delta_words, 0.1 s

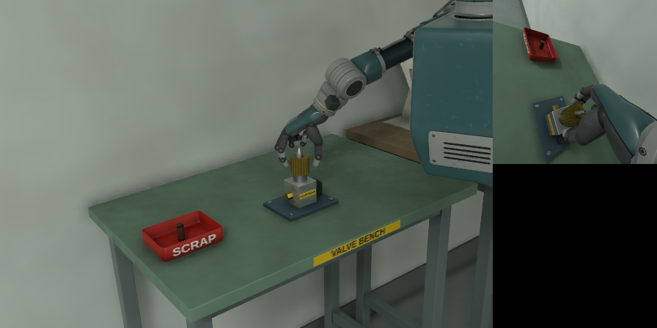R 100 486 1216, 1 100 0, -97 1 25, 54, tips 15 12 124, 23 81 125, 6 81 125, -10 40 66, -21 39 59. Base. Camera 604, -2 37 93, 100 6 0

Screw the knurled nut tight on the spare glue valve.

R right 1 up 1 away 1 tipnear 1 ccw 16 open 1t500500500i500500500m500500500r500500499l501500500 B500500500
